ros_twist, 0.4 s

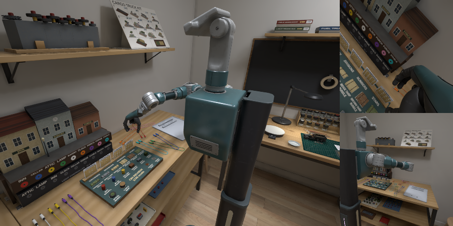R 512 -36 189, 4 -1 -100, 95 31 3, 48, tips 15 16 125, 23 78 126, 6 79 125, -10 40 66, -21 39 59. Base. Camera -114 581 680, 48 -78 -40, -85 -53 2

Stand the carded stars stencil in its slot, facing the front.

twist: {linear: {x: -0.078, y: 0.013, z: 0.083}, angular: {x: 0.00, y: 0.05, z: 0.57}}
gripper: {position: 0.050}
thumb: {thumb_x: 0.000, thumb_y: 0.000, thumb_z: 0.000}
index: {index_x: 0.000, index_y: 0.000, index_z: 0.000}
middle: {middle_x: 0.000, middle_y: 0.000, middle_z: 0.000}
ring: {ring_x: 0.000, ring_y: 0.000, ring_z: 0.000}
little: {little_x: 0.000, little_y: 0.000, little_z: 0.000}
cmd_vel: {linear: {x: 0.000, y: 0.000}, angular: {z: 0.000}}
